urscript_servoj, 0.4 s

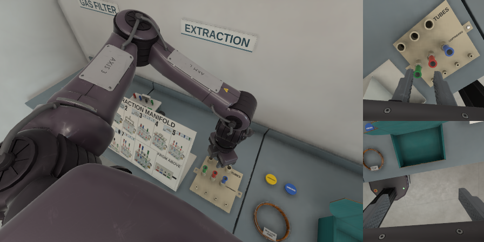R joints 9 142 -11 102 -77 51 99, 351 -487 478, 0 0 -100, 0 -100 0, 110. L joints 99 26 -116 111 -67 -1 -44, 400 84 158, 0 1 -100, -61 -79 -1, 32. Torso joints 882. Base. Head 36 52. Camera 115 42 726, 50 36 -79, 59 -81 0
servoj([0.1524, 2.4870, -0.1925, 1.7879, -1.3525, 0.8842, 1.7233]) # right
rq_move(0) # right
servoj([1.7285, 0.4525, -2.0318, 1.9375, -1.1622, -0.0098, -0.7727]) # left
rq_move(182) # left
set_torso([0.882])
set_base([0.000, 0.000, 0.0000])
set_head([0.6276, 0.9068])

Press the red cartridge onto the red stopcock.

servoj([0.1536, 2.4873, -0.1913, 1.7900, -1.3530, 0.8843, 1.7250]) # right
servoj([1.5828, 0.3749, -2.0964, 1.8506, -1.0609, -0.1321, -0.8204]) # left
set_base([0.000, 0.000, -0.0001])
set_head([0.6261, 0.9062])
